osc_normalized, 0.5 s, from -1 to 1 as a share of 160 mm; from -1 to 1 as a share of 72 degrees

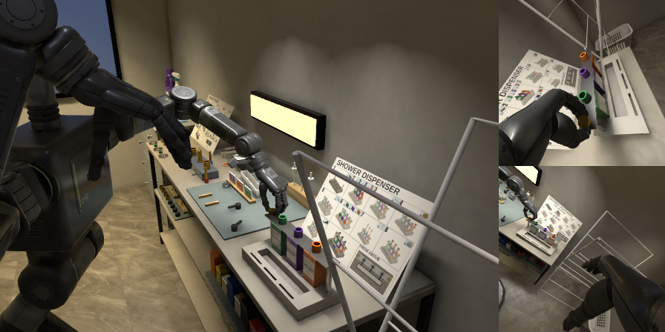R 322 -343 548, 0 0 -100, 89 45 0, 96, tips 15 -12 123, 21 106 124, 4 106 125, -13 107 122, -28 104 102. L 530 241 155, 0 0 -100, -78 63 0, 18, tips 15 -31 124, 24 -64 125, 6 -65 125, -10 -43 56, -22 -41 51. Base. Camera 488 -822 736, -2 93 -37, 100 2 -2

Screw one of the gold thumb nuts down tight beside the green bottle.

[0.000, 0.000, 0.000, 0.000, 0.000, 0.000, -1.00, 0.000, 0.000, 0.000, 0.000, 0.000, 0.000, 0.000, 0.000, 0.000, 0.000, 0.000, 0.000, 0.000, 0.000, 0.000, 0.004, 0.001, -0.002, -0.005, 0.002, -0.568, 0.93, -0.002, -0.027, -0.007, 0.002, 0.009, -0.001, -0.004, 0.008, -0.004, 0.000, 0.000, 0.000, 0.000, 0.000, 0.000, 0.000, 0.000, 0.000]
